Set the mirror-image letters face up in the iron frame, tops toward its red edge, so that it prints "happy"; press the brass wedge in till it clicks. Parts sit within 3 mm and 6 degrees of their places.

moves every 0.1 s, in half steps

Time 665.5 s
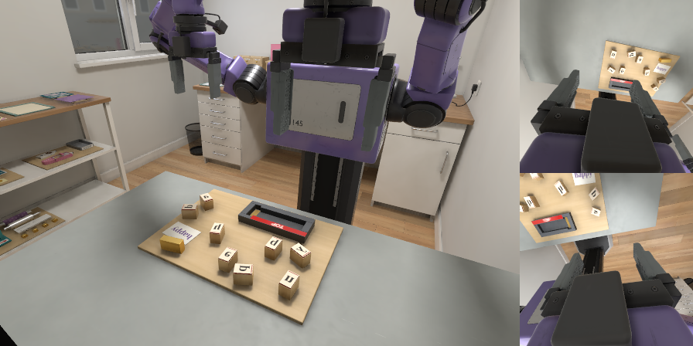C528 R465536420500600500412500547094e432507493 L520529329500600500412500547094e580485387

R500500500500500500460
R507506492500502500460 L512500496
R518514481500504500460 L528500491
R536528462500506500490 L557500479
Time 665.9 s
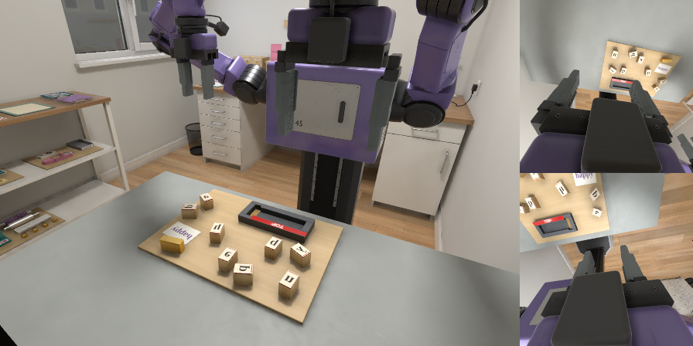C528 R466537418500600500412500548048e432506492 L522529328500600500412500547094e581485387

R555544443500510500500 L588500468
R571556428500514500500e514476419 L610500459
R579562419500516500500e518478405 L620500456
R581564415500516500500e522482397 L609500462
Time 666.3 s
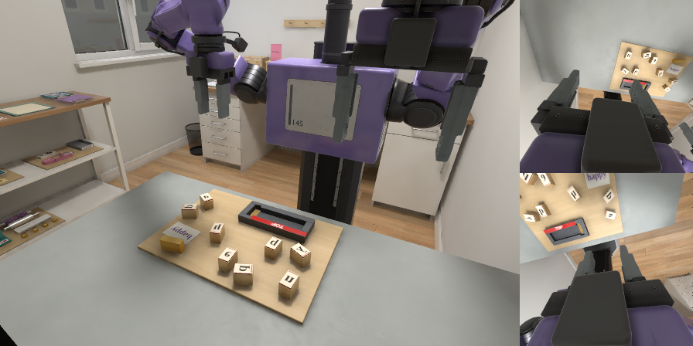C528 R477546407500600501416499555048e434502480 L539529322500600500412500547094e591482386

R581566415499516498500 L585500470
R581566415497516500500 L554500481
R580566416497516500500e541494396
R578566415497516500500e547500394 L510500497
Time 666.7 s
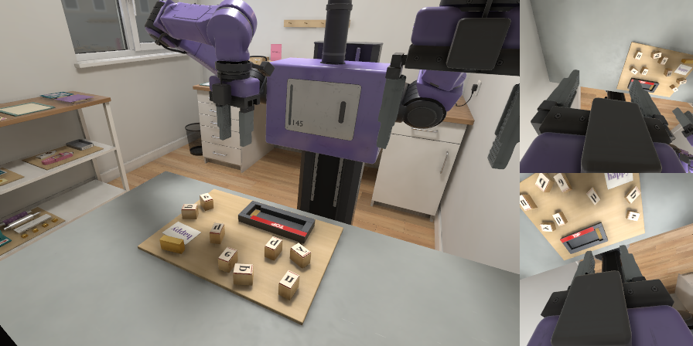C528 R490557393499600501422499562048e440499463 L548529319500600500412500547094e598481386

R580566414497516500500e550508394 L503500500
R583566414497516500500
R583566414497516500500
R583566414498516497500e568522405
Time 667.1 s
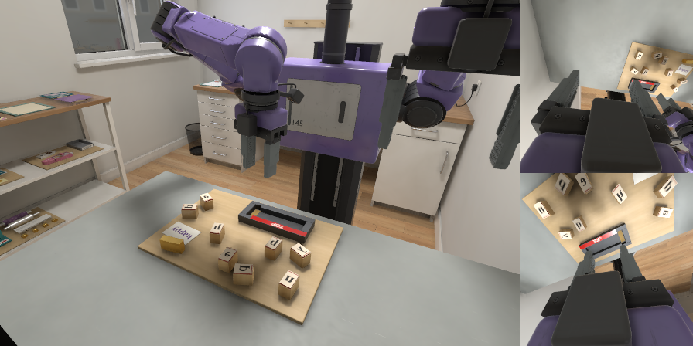C528 R503567379499600501427499569048e449500445 L548529319500600500412500547094e598481386

R581566415498516497500e571530408
R580568416497516500500e576538412
R580570416497516500500e581542415
R571580425497514500500e577548426
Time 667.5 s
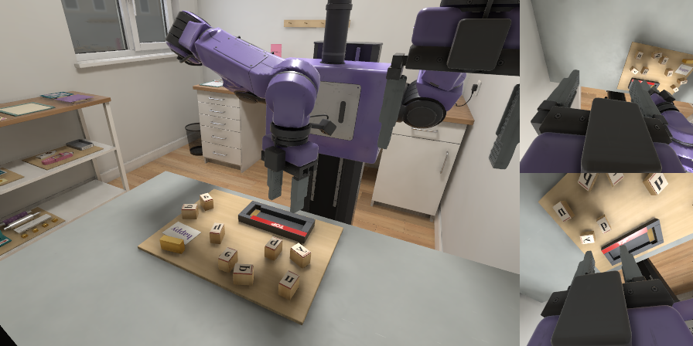C528 R516578366500600501434499575048e462506430 L548529319500600500412500547094e598481386

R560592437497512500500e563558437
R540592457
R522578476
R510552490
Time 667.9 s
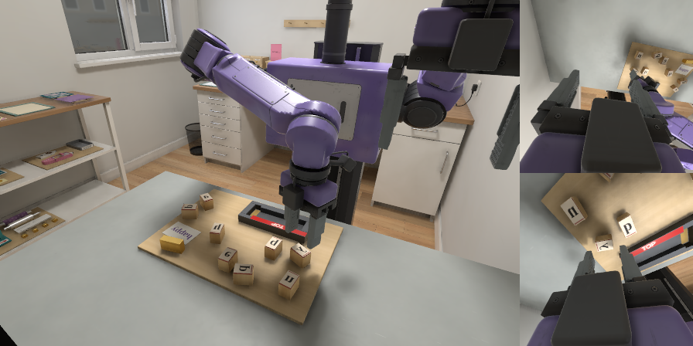C528 R523592359499600501437499578048e471514421 L548529319500600500412500547094e598481386

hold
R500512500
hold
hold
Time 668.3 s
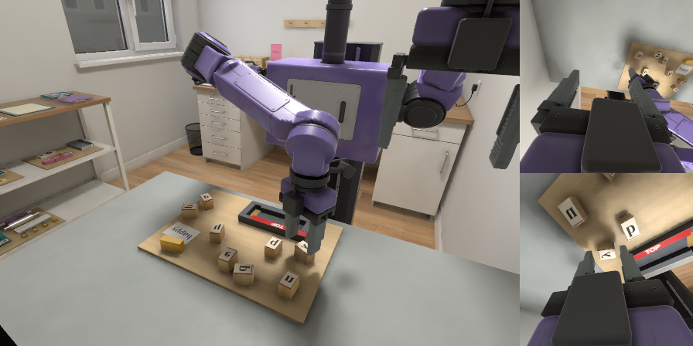C528 R523595359500600500437500578048e471516420 L548529319500600500412500547094e598481386

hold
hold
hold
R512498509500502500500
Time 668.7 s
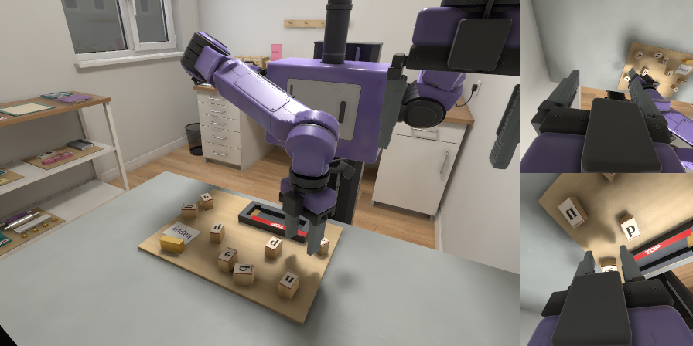C528 R523595359500600500437500578048e471516420 L548529319500600500412500547094e598481386

R523498517
R542500531500504500500
R553500540500504500500e517486499
R553500540
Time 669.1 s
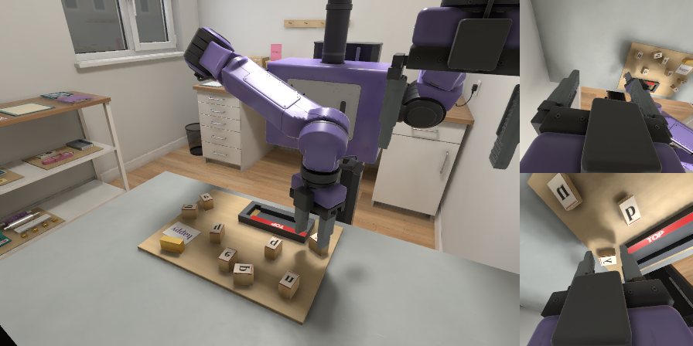C528 R529595364500600500439500579048e473514421 L548529319500600500412500547094e598481386

R542500531500504500500
R526502521
hold
hold
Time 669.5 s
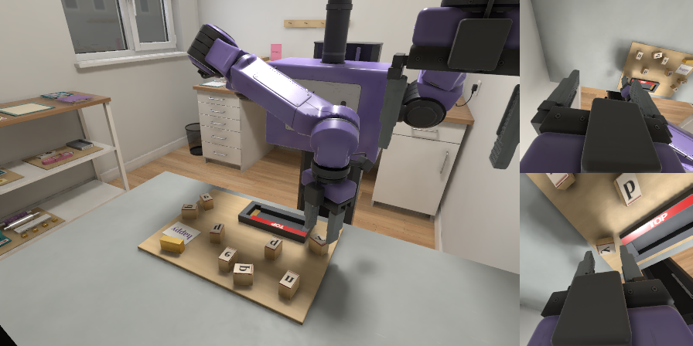C528 R534595367499600500440500580048e476512420 L548529319500600500412500547094e598481386

hold
hold
R500510500
R500520500
R500530500
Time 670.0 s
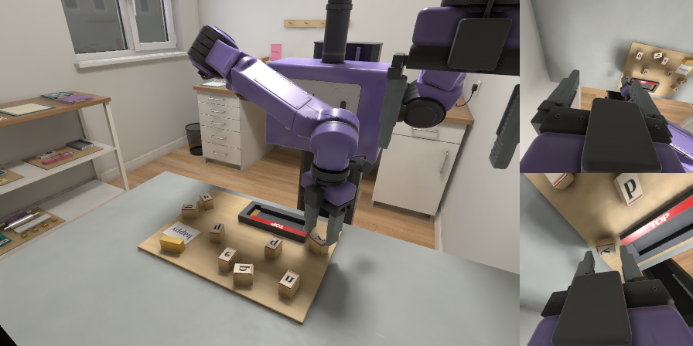C528 R534597367500600500440500580048e476513420 L548529319500600500412500547094e598481386

R500530500500502500500
hold
R500510500
hold
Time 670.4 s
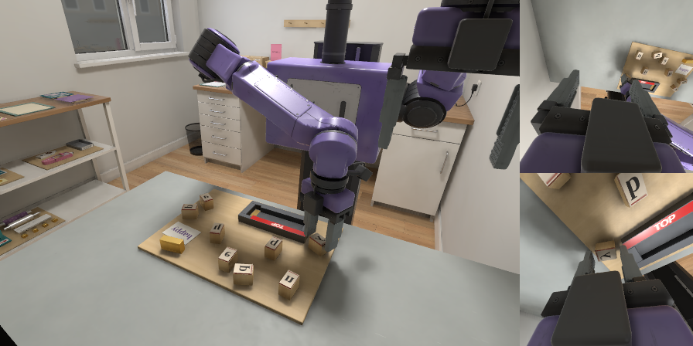C528 R534600367500600500441500580048e476514419 L548529319500600500412500547094e598481386

hold
hold
R500500500500500500460
R500500500500500500460
R500500500500500500464
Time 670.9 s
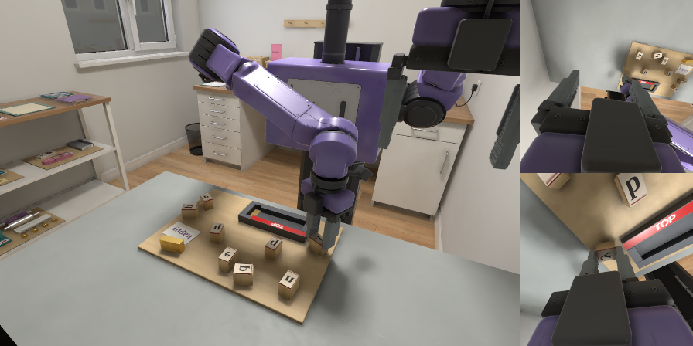C528 R534600367500600500441500580035e476514419 L548529319500600500412500547094e598481386

hold
R500488500
R500468500e492492506
R498444504500488500500
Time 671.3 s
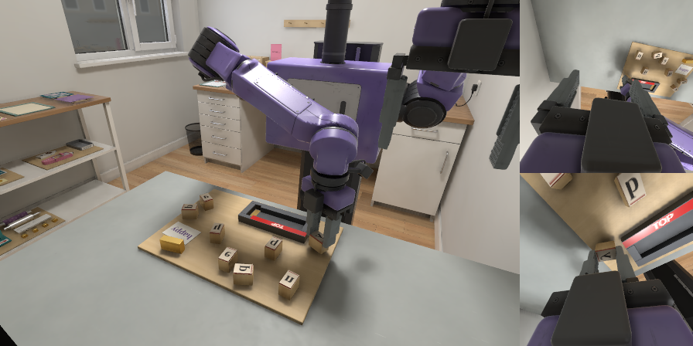C528 R534598367500600500440500580035e476514420 L548529319500600500412500547094e598481386

R493426510500466500500
R489430519500438500500
R484452525502412499500e455506514
R480478530502394499500e447526510
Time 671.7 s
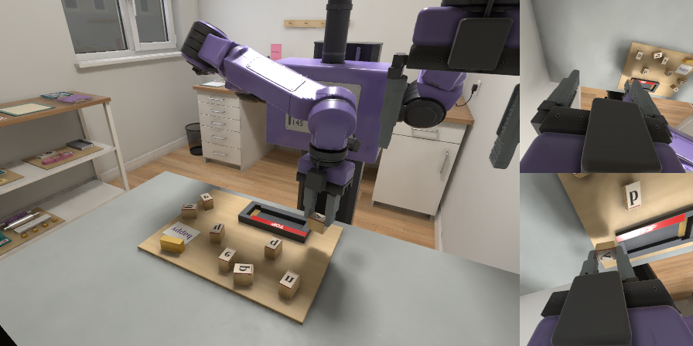C528 R532587370500600500416500554035e471511423 L548529319500600500412500547094e598481386

R476494531500386500500e445540507
R476500531500382500500e448542507
R477502533501382502500e450546508
R478502534501380502500e458544507
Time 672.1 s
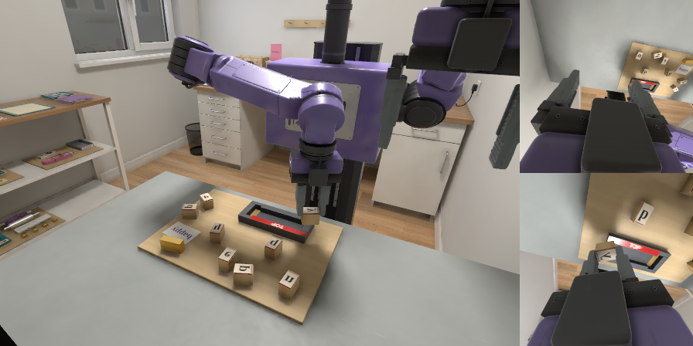C528 R528587375500600500400500491035e462517424 L548529319500600500412500547094e598481386

R478502534501380502500e457546510
R477502533500382500500e459546512
R477504533500384500500e460548513
R481508527500396500500e464546512
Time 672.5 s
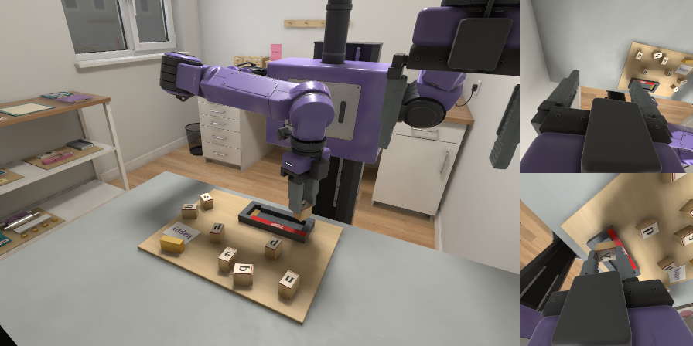C528 R524588380500600500427500431035e455525426 L548529319500600500412500547094e598481386

R484514522500418500500e476540508
R491514514500446500500e486526505
R494510509501470502500e492514503
R498504504e496510501
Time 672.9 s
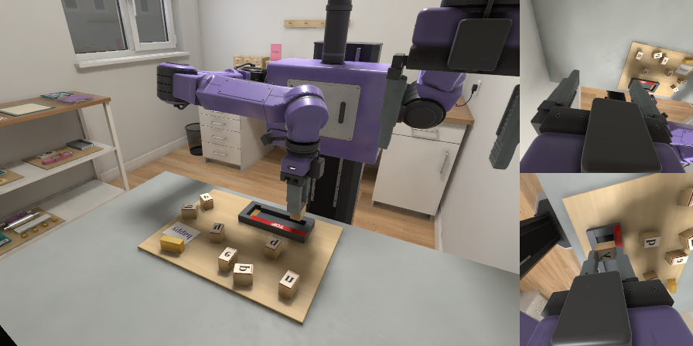C528 R523590383500600500452500412035e452530427 L548529319500600500412500547094e598481386

Re502502499
R500500500500500500500
hold
hold
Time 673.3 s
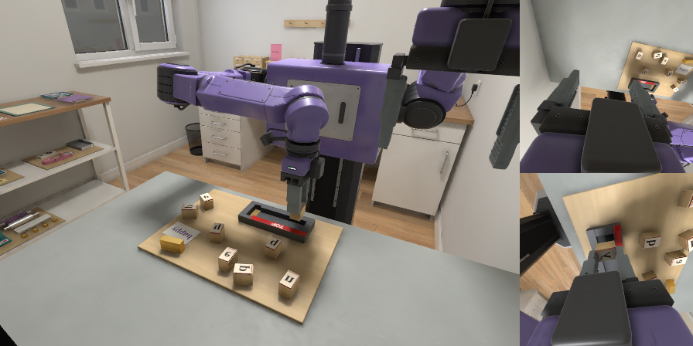C528 R523590383500600500453500412035e452531427 L548529319500600500412500547094e598481386

R503512500
R503524500
R503534500
R500534500
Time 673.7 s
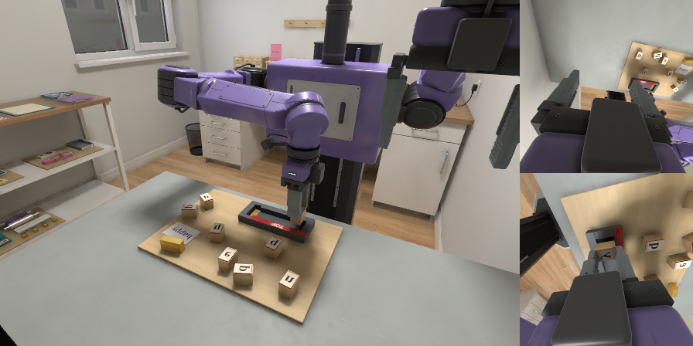C528 R523593383500600501453500412035e452532427 L548529319500600500412500547094e598481386

R500532500e496526498
R501528502 Le503496498
R504524499
R506518498
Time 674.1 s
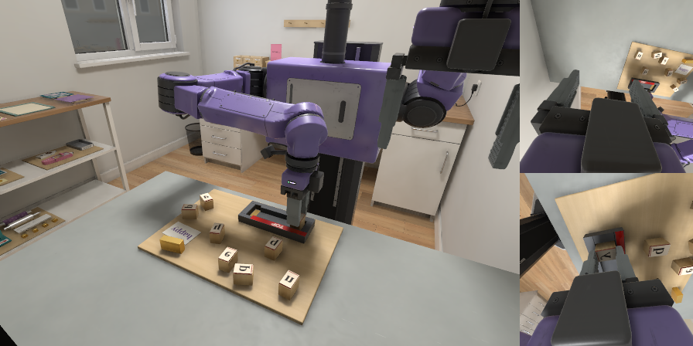C528 R523598382500600500453500412035e452536426 L548529319500600500412500547094e599481386

hold
R504504499
hold
hold
R500500500500500500513
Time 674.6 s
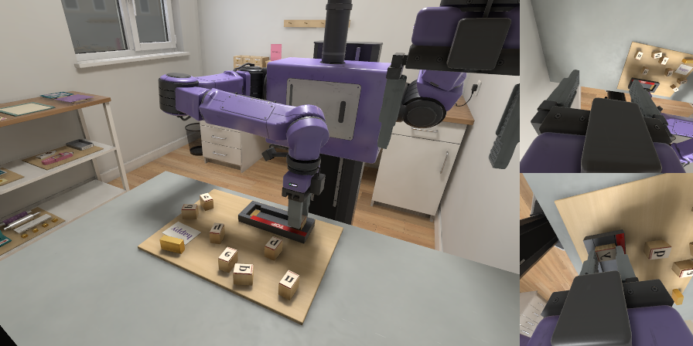C528 R524599382500600500453500412035e453537426 L548529319500600500412500547094e599481386

hold
R500500500
hold
R500490500
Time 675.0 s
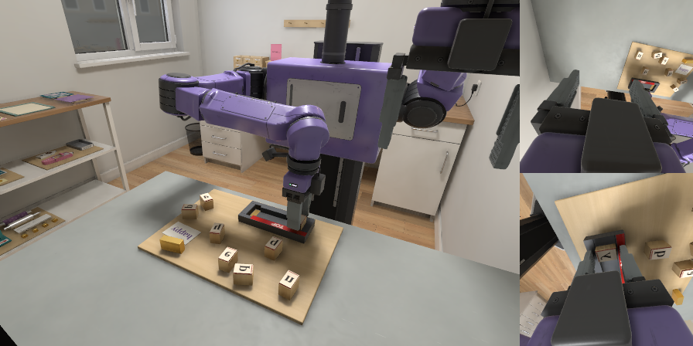C528 R524599382500600500453500412048e453537426 L548529319500600500412500547094e599481386

R498470501500498500500
R478460504500480500500
R441464512500448500500e455500537
R406478519500416500500e431528558
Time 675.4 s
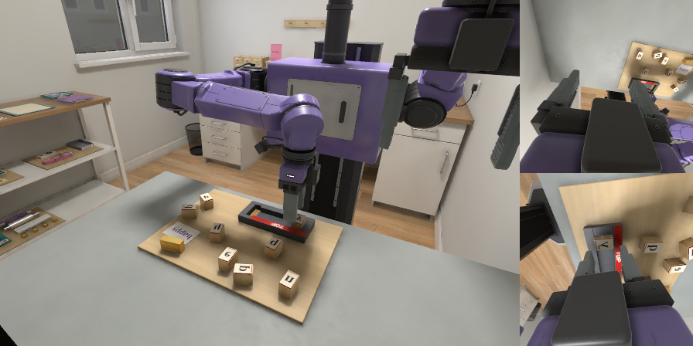C528 R519593383500600500467500406048e450534428 L549529319500600500412500547094e599481386

R383492524500396500500e420546574
R374498526500388500500e424550581
R372502527500386500500e428552590
R374502526501386502500e436548591
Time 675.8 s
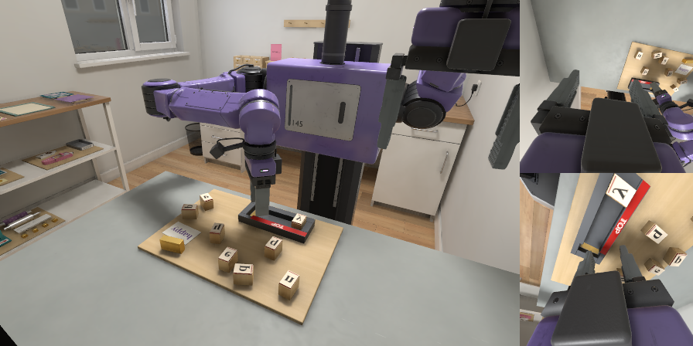C528 R499593387501600500528499404048e437542441 L548529319500600500412500547094e599481386

R373502524501386502500e446546591
R371504526501384502500e453544594
R371504526501384502500e460540593
R372504527501386502500e468536590
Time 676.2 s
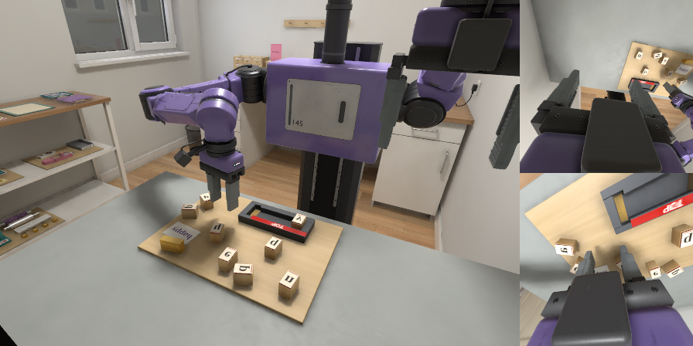C528 R478593391501600500581499441048e429550456 L548529319500600500412500547094e599481386

R374504526500388503500e476532584
R390506524500402503500e482524575
R415510517500422500500e490522556
R444512513501450502500
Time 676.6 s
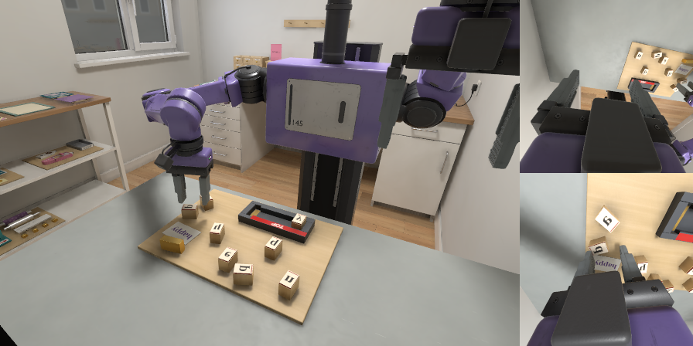C528 R461594394500600500599500490048e425554468 L548529319500600500412500547094e599481386

hold
hold
hold
R500500500500498500500
